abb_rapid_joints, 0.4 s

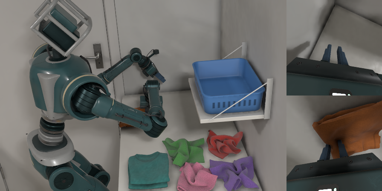R joints 53 15 -69 88 -121 78 1, 453 40 781, 6 33 -94, -89 44 10, 24. L joints 37 15 -21 96 23 -85 8, 606 156 893, 61 -18 -77, -29 -96 0, 20. Torso joints 357. Base. Camera -361 -1506 1845, 40 78 -48, 87 -49 -8
T_ROB_R: MoveAbsJ [52.6,15.0,-69.1,88.2,-120.9,77.8,1.4], vmax, fine, tool0;
T_ROB_R: g_MoveTo 24.4;
T_ROB_L: MoveAbsJ [36.6,14.9,-21.2,95.8,23.1,-85.1,7.9], vmax, fine, tool0;
T_ROB_L: g_MoveTo 19.9;
Set_torso [356.7];
Set_base [0.0,0.0,0.0];

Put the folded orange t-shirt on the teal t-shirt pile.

T_ROB_R: MoveAbsJ [52.6,14.8,-69.3,87.6,-121.1,77.9,1.4], vmax, fine, tool0;
T_ROB_R: g_MoveTo 19.3;
T_ROB_L: MoveAbsJ [36.7,14.8,-21.2,95.7,23.2,-85.0,7.8], vmax, fine, tool0;
Set_base [0.0,0.1,0.0];
